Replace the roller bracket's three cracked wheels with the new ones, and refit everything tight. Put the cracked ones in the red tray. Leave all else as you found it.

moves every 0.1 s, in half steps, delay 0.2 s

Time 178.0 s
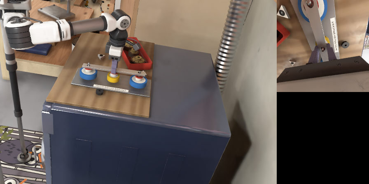C537 R501677519499600500491500400030e420628481

hold
R500478500
R500456500500498500500
R498438498500496498500
R496440492500488498504
R487468474500456500500
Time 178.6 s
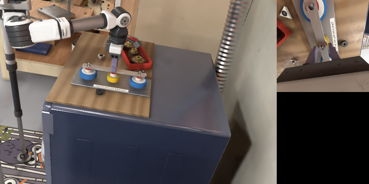C537 R501673519500600500491500400038e420626482

R477502459500420502500
R472530451500396502500e465528479
R474538451502390500500e461522481
R475540453500390500500
R475542455500390500500
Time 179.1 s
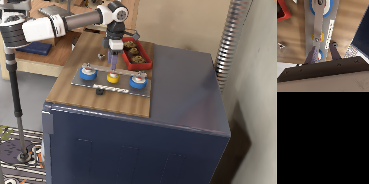C537 R498668512500600500537500407042e415627479

R475544457500390500500
R477546459500392500500e460520487
R479546465500404500500e466512491
R483544469500422500500e472520491
R491534482500452500500e486524494
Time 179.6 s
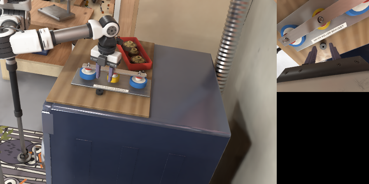C537 R492679501500600500597500476042e406636475

R496520492
R500508500
R500504500
hold
R500502500
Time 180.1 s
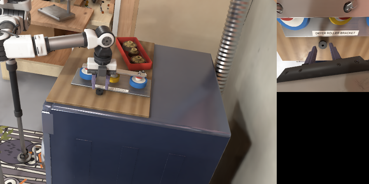C537 R489686497500600500599500513042e402639474

hold
hold
R500514500
R500528500
R500534500
R500524500
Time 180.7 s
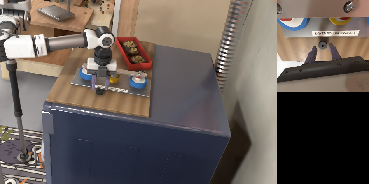C537 R489687497500600500599500513042e402639474

R500514500
hold
hold
R500500500500500500460
R500500500500500500460
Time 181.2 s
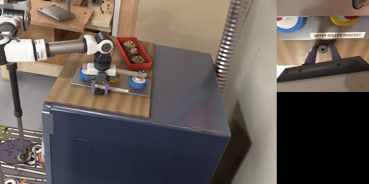C537 R489692497500600500599500513042e402642473

R500500500500500500460
hold
R500498500500500500468
hold
hold
hold
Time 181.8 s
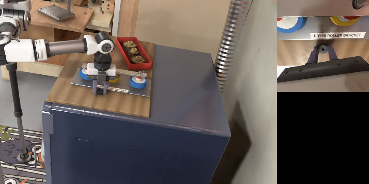C537 R489692497500600500599500513030e402642473

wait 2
R500482502500490500500
R502462504500476500500
R508442514500446500500
R513434524500420500500
R519434535500404500500e530458513
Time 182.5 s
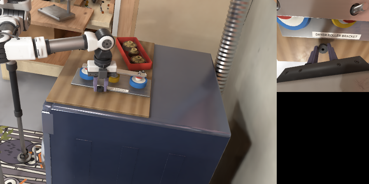C537 R489687497500600500597500524030e402640474

R521438539500400500500e533450517
R525442545500400500500e537462517
R526448549500400500500e539458521
R528454553500400500500e541464521
R530464555500402500500e543480519
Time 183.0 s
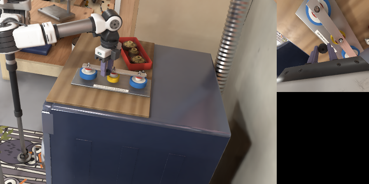C537 R494672507500600500548500588030e409631477

R526492551500414500500e546510513
R521520539500432500500
R511532520500462500500
R504530508
R500518502500498500500
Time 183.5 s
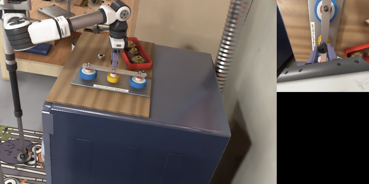C537 R501669519500600500478500597030e420629481

R500508500
hold
hold
hold
R500508500
R500516500500504500500
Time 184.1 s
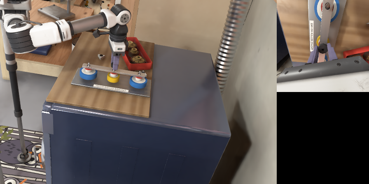C537 R501672519500600500475500597030e421631481

R500516500500528500500
R500506500500556500500
R498504502500590500500
R500504502500614500500
R500504502500626500500
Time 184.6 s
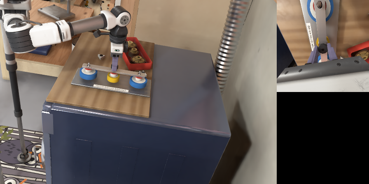C537 R501674519500600500500500600030e420631481

R500504502500630500500e492464508
R500504502500630500500
R502504502500630500500
R502504502500628500500e498478508
R502504502500630500500e500490504
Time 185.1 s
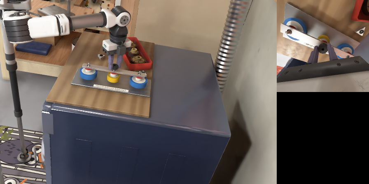C537 R501674519500600500588500547030e419623482

R502504502500630500500e500494502
R502504502500628500500e504506498
R502504502500628500500
R504504500500628500500e504508498
R502504500500630500500e502502500
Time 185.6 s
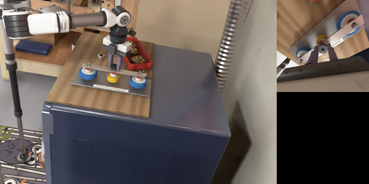C537 R502674519500600500582500442030e418620483

R502504500500630500500e502508498
R502504500500630500500e502502500
R502504498500628500500e500500500
R502504498500628500500e500506498
R502504498500628500500
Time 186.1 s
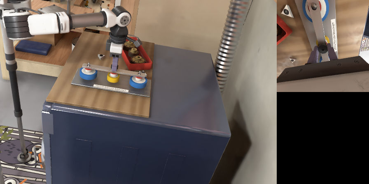C537 R502674519500600500484500401030e418621483

R500504498500630500500e500502500
R500502498500630500500e498500500
R500502498500630500500e500504498
R500502498500628500500e498502498
R498502500500628500500
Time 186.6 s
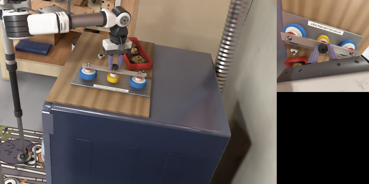C537 R501674519500600500405500470030e418621483

R498502500500624500500
R498502500500602500500
R498502500500572500500
R500502500500540500500
hold
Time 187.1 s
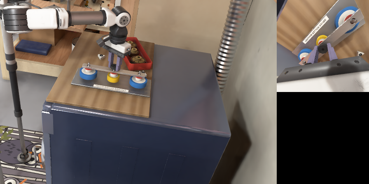C537 R501674519500600500423500563030e417616484

hold
hold
R500502500500498500510
R500502500500498500508
hold
hold
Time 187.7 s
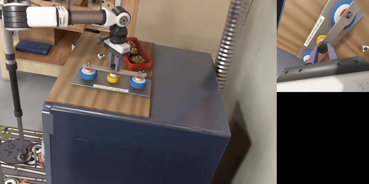C537 R501674519500600500431500572031e417614485

R500498500500482500500
R502496502500450500500e504520492
R502496502500416500500
R502500502500392500500
R502500500500382500500
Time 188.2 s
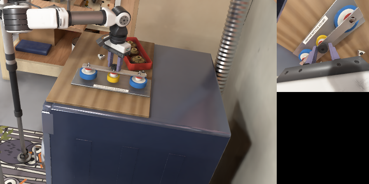C537 R501674519500600500417500555038e417616485

R500500500500378500500
R500500500500376500500e506540488
R500500500500376500500
R500500500500376500500
R500500500500376500500
